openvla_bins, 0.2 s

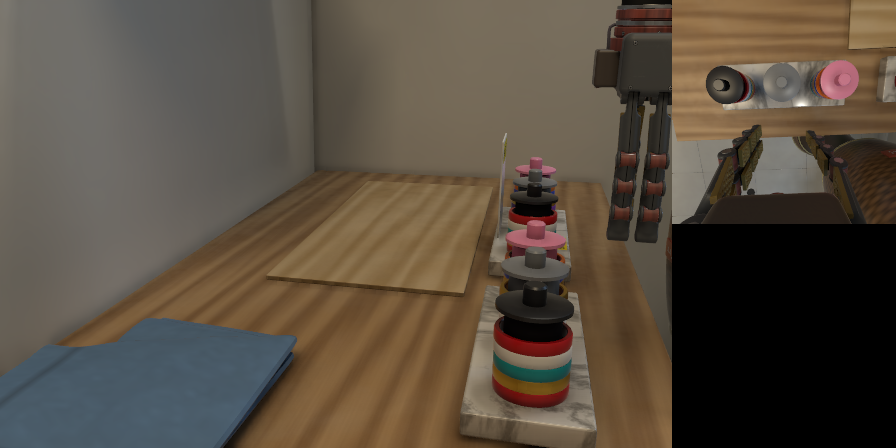R 302 -12 718, 0 96 27, 27 -26 93, 70. Base. Camera 372, -1 -96 -27

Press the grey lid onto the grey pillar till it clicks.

137 128 125 128 128 127 135 128 128 128
